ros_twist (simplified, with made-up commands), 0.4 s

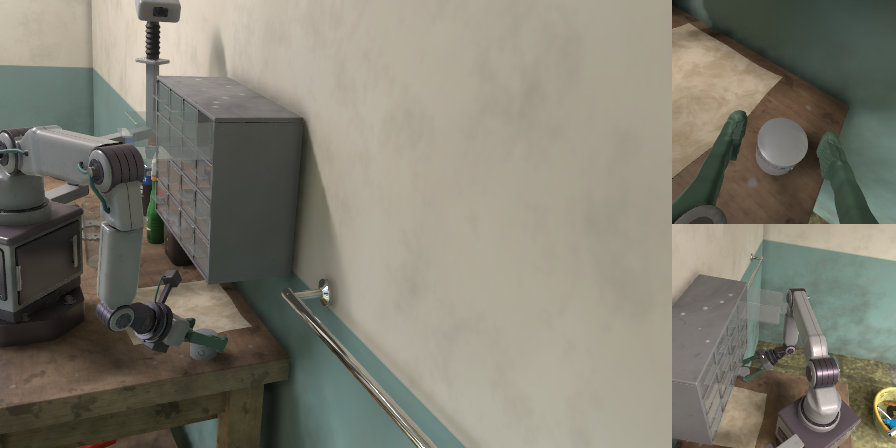R 375 39 43, 31 81 -50, 93 -36 0, 76. Camera 903 -987 703, -26 90 -34, 95 31 10

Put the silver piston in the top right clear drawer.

twist: {linear: {x: 0.008, y: 0.015, z: -0.026}, angular: {x: 0.00, y: -0.01, z: 0.01}}
gripper: {position: 0.035}
